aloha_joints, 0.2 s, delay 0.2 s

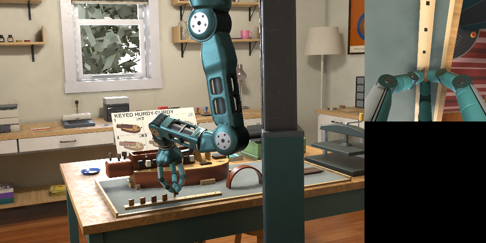R joints 26 -16 120 -35 -88 -127, 251 -175 59, -14 6 -99, -7 100 7, 4, tips 0 -11 152, 10 6 151, -8 5 152. Torso joints 727. Base. Camera -16 1230 503, 16 -98 -14, -99 -16 -3
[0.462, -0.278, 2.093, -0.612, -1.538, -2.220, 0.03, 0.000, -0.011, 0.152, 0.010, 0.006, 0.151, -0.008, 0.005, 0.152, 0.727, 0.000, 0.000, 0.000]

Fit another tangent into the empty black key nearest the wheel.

[0.443, -0.276, 2.341, -0.642, -1.698, -2.325, 0.00, 0.000, -0.002, 0.147, 0.000, -0.001, 0.144, 0.003, -0.002, 0.145, 0.727, 0.000, 0.000, -0.001]
